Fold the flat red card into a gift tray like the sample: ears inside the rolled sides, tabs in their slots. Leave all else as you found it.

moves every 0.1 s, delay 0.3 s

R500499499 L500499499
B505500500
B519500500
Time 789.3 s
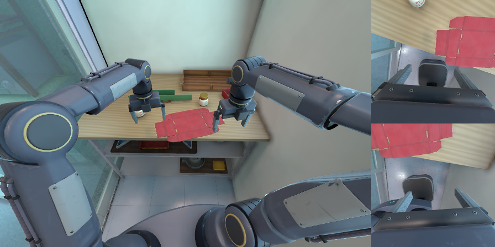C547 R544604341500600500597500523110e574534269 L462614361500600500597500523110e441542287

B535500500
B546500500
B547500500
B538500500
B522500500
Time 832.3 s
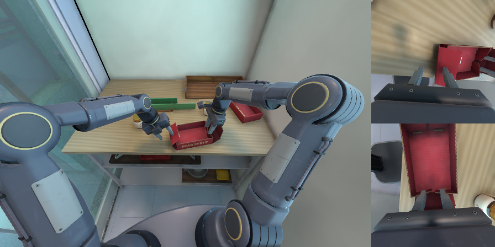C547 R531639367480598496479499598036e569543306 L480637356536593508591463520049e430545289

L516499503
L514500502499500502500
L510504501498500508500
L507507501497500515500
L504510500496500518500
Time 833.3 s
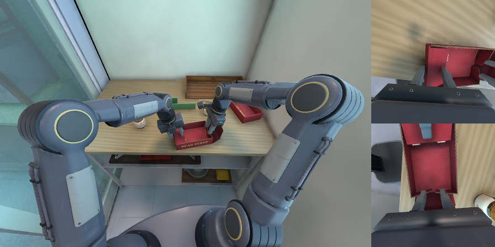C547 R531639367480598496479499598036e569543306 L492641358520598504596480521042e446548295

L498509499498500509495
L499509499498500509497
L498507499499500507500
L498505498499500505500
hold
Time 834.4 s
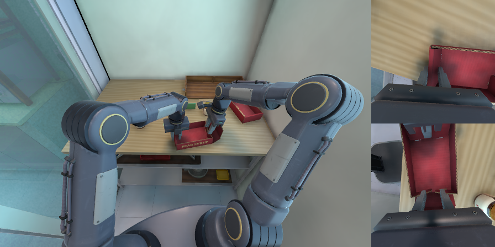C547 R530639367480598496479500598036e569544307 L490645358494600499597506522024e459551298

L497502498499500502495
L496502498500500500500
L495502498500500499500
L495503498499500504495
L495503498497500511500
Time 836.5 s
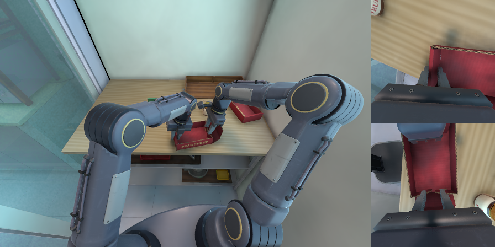C547 R530639367479598496479499598036e569544307 L488645358478597496595523521019e466554299

L500498499502500492500
L500498499501500497504
L499499499500500499504
L500499499500500500504
R500499499500500500500
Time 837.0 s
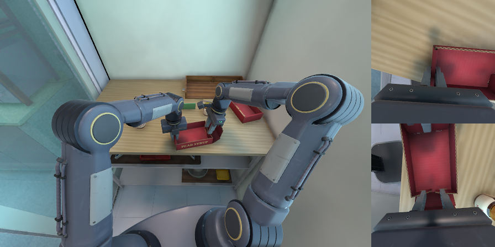C547 R530639367479598496479500598036e569543306 L488645358499600500598501522010e455550297

hold
hold
hold
hold
R498506499 L500500500
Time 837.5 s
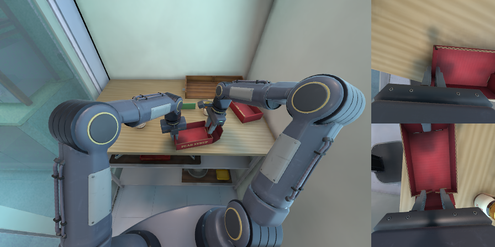C547 R531638367479598496479500598036e569543306 L488645357499600500598501522008e455549296

R498510498500499499500 L500501501500500499500
R499510498
L500500501500500499500
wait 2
L499501500499500506500
L499502500497500513500
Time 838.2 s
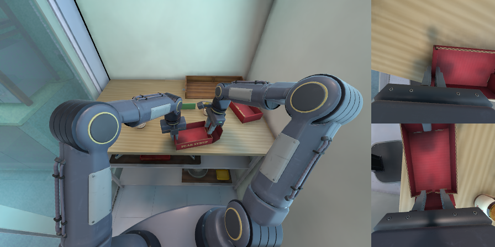C547 R530639367480598496478499598036e569544307 L488645358500600500598500522008e455550297

L498504499496500517500
L497505499496500520500
L497506499496500519504
L497506499496500518504
L497507499497500514504
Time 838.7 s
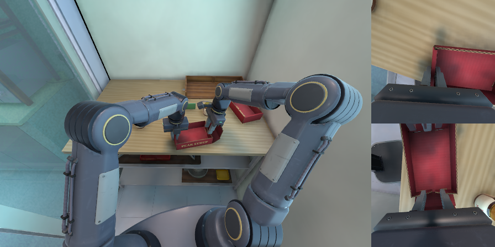C547 R531639368480598496478500598036e569544307 L488645358488599497597512522011e460551299

L498507499497500512504
hold
L498505499498500508504
hold
L499505499498500507504
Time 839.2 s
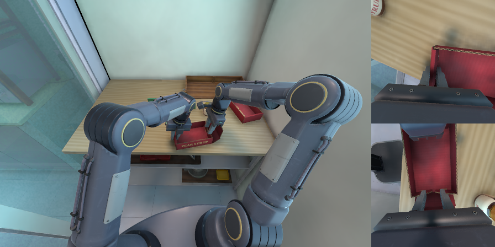C547 R531639368480598496478500598036e569544307 L487645358476597495595524521015e466554300

hold
hold
L498506499497500512500
L497506499496500516500
L498507499497500515504
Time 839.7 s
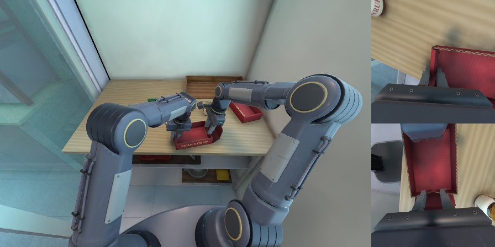C547 R530639368480598496478500598035e569544307 L487645358475597495594526521015e467555300

L498507499498500511504
L498506499498500508504
hold
L498506499498500507504
hold
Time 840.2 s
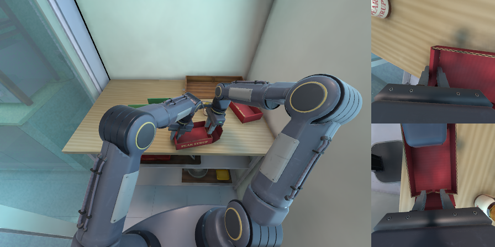C547 R530639368480598496478500598035e569544307 L487645358466594493592535520019e471557301

hold
L498504499498500506515
L498501499499501505529
L497494500501504498500
L499494500502509491514
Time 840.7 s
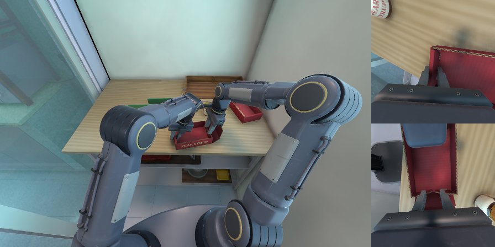C547 R530639368480598496478500598035e569544307 L487646358465593492591536520026e472557301

L496493501501517492500
L496493502500525496500
L498492503500532501500
L500490503501535504500
L504489502503536507500
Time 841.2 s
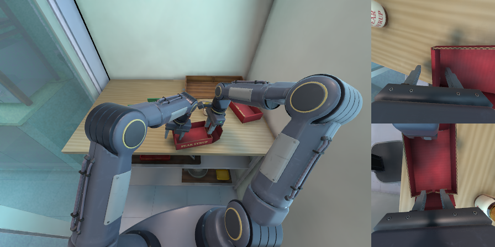C547 R530639367480598496478500598036e569544307 L485644358471596499596529504062e467554299

L506490501504537508500
L506491500504536507500
L505494500504533505500
L504498499502530502500
L504501498501526501500
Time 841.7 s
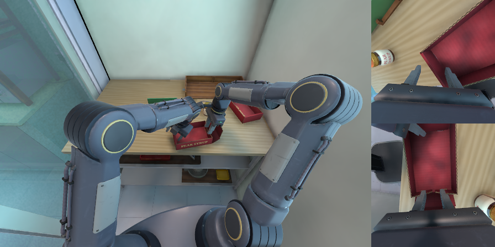C547 R530639367480598496478500598036e569544307 L486639360468592522577538448062e464548293

L502505498500517500500
L501509498500511500500
L499512498500507500500
L499513498500506500500
L499516497499506501500
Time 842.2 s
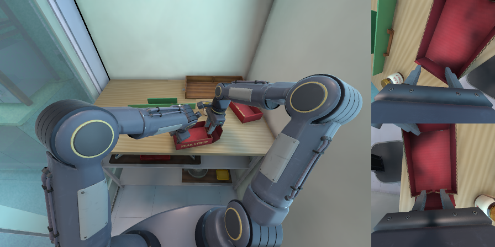C547 R530639367480598496478500598036e569544307 L489639360479591537546542422061e458543289

L499519497497506503500
L499520497496505504500
L499521497496505504500
hold
hold
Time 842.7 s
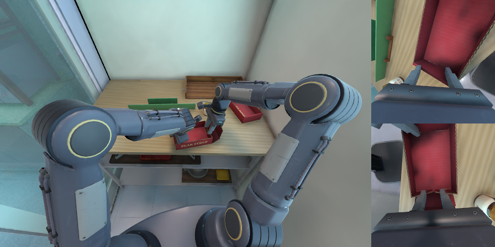C547 R530639368480598496478499598035e569544308 L489641360481590540539545419062e458543289

hold
hold
L501510499494502503500
L504501501491503503500
L510498501487509497500
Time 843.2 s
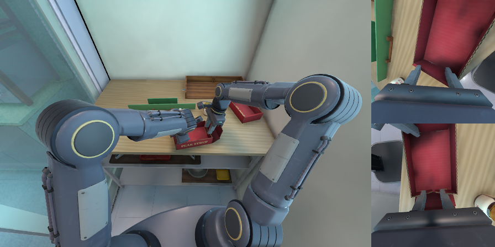C547 R530639368480598496478499598035e569544308 L489641360480589541537546419062e459543289

R500507498 L514500501484515488500
R498503499501500497500 L512506501483516483500
R497497499501500493500 L510515500483515481500
R496489499502500489500 L505518499483511480500
R497482499503501488500 L504517499485506480500
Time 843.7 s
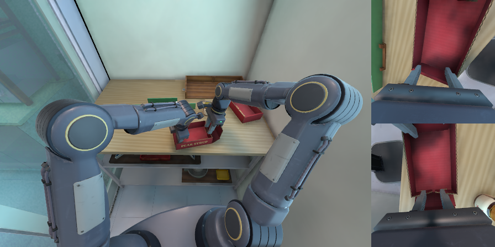C547 R530639368480598496478500598035e569544307 L493640360490595528530530409062e454545292

R500478499503507489500 L503514499491503485500
R504478500502513491496 L502510498497501491500
R508478501501521495500 L501508498
R512480501500528499495 L500508499
R515485503500531500500 L500509499
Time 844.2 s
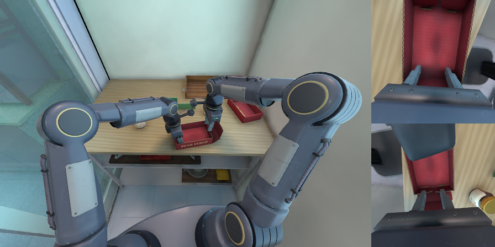C547 R530632367497600500485500599036e565541304 L496648360522597505521500402061e438556303

R518492504500531500495
R521497505500532500495
R524499504500532500495
R525500504500531500495
R525501505500531500495
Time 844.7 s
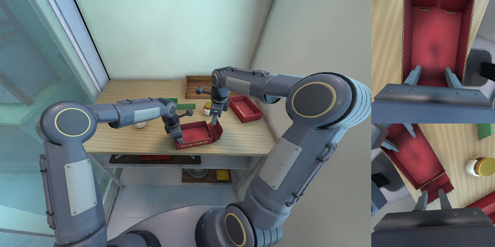C547 R537624369500600501535499594026e564539301 L496649360524597505521500402061e436557304

R520503504500531500495
R514506503500532500496
R509514501500531500500
R506522501500530500500
R503523500500524500500
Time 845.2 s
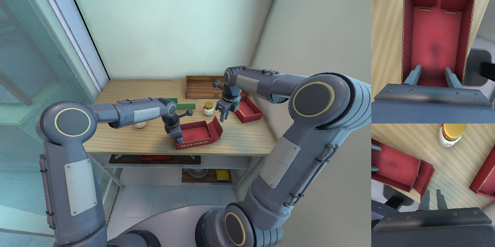C547 R549625372500600500579500561015e565539300 L496648360524597505521500402061e436557304

R502517500500517500500
R501510499500509500500
hold
hold
hold
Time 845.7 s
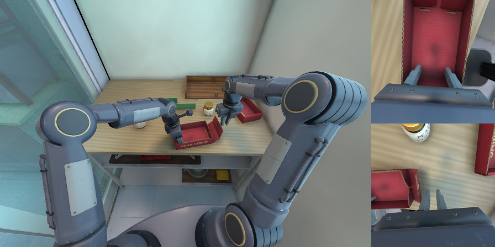C547 R551634372500600500597500522015e564540303 L496648360524597505521500402061e436557304

hold
R493500499500500503503
R487501498499500506516
R484501497498500510500
R484499496497500513529
R485501495496500516500
R484505495496500518516
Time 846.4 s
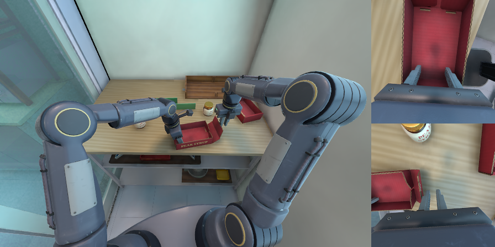C547 R549635372496600499598504521015e564540304 L496648360524597505521500402061e436557304

R485508496496500518500
R484509496497500516496
R483507496498500511500
R483504496499500506493
R483500496
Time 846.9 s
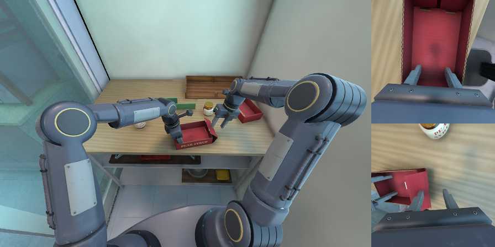C547 R541637370469595493593532520049e568543306 L496648360524597505521500402061e436557304

R483499496500500499500
R484499496
R486501496500500498500
R490504497502500492500
R493507497503499486497
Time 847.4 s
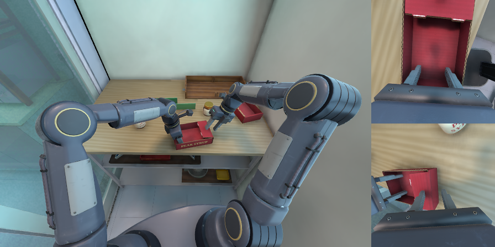C547 R532638368459591491589542519042e569544308 L496649360524597505521500402061e436557304

R496509498504500483500
R498510499504500483494
R499510500503500485500
R499511499502500489494
R500511500502500491500
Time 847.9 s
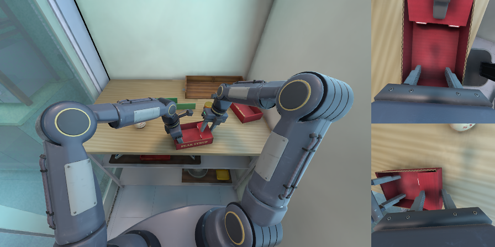C547 R528641367475597494594526521039e563542307 L496649360524597505521500402061e436557304

R499512499502500492494
R500511499502499492495
R499509499501499492496
R500507499501500495500
R500505499500500497500
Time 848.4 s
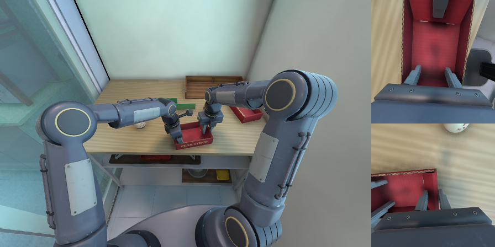C547 R529644368497600500598503521026e555541308 L496649361524597505521500402061e436557304

hold
hold
hold
hold
hold
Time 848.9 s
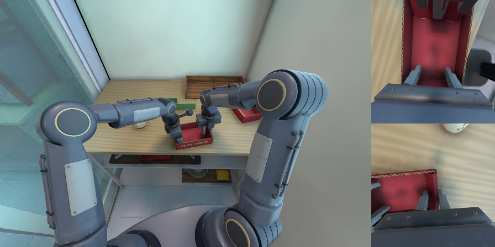C547 R530645368505600502598495521024e552541309 L496648360524597505521500402061e436557304

R499502499500500500495
R500501499
R501500499499500501500
R502500499
R502500500499499501500
R503500500500499501495
R504501500500500501500
R504501500500500500500
R503501500500500499495
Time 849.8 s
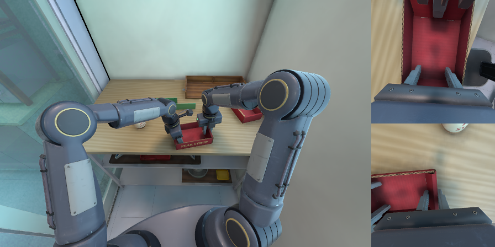C547 R530645368502600501598498521021e554541308 L496648360524597505521500402061e436557304

R503501500500500498495
R503501500500500498504
hold
hold
hold
